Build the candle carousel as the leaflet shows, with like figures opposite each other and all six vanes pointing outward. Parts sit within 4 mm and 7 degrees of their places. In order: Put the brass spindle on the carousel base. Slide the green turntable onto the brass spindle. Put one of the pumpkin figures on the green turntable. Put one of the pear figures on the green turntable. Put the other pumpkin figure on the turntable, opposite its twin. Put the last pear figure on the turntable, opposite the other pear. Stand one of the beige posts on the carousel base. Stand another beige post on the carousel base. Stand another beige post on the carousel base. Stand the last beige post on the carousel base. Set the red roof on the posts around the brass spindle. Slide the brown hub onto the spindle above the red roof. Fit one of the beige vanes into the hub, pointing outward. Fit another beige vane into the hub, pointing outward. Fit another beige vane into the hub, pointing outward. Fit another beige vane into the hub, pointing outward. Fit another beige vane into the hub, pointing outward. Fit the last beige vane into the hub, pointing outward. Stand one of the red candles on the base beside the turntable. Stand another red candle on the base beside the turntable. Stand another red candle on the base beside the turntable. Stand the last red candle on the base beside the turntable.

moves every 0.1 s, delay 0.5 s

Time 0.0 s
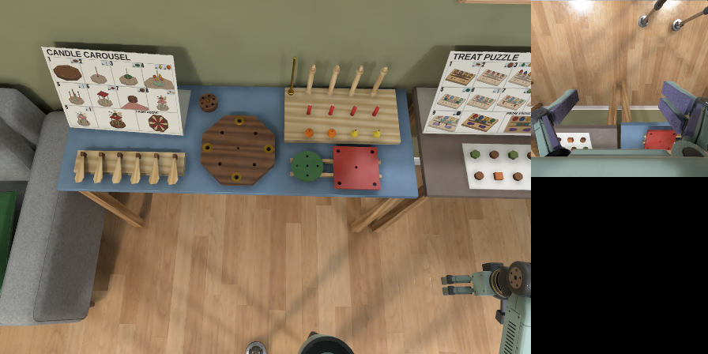C570 R630751264500600500400500502120e611727184

hold
B503503500
B512510500
B523520501
B533529501
B538534501
B539534501
B534530501
B526523500
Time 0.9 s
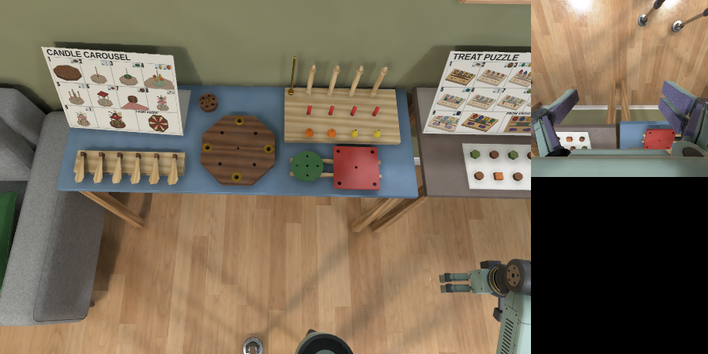C570 R626751268500600500400500502120e607727188

B515514500
hold
hold
hold
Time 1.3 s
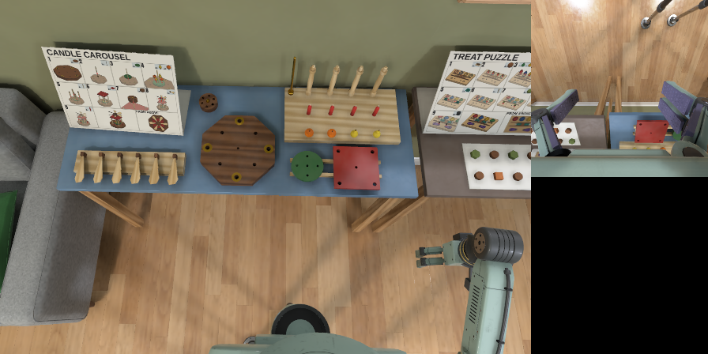C570 R612751285500600500400500502120e594727204

hold
hold
hold
hold
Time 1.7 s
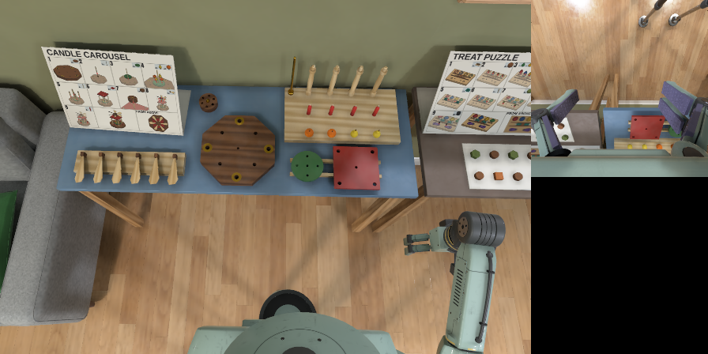C570 R608751289500600500400500502120e590727208

B500505500
B500514500
B501524500
B501528501
B501524501
B500516500
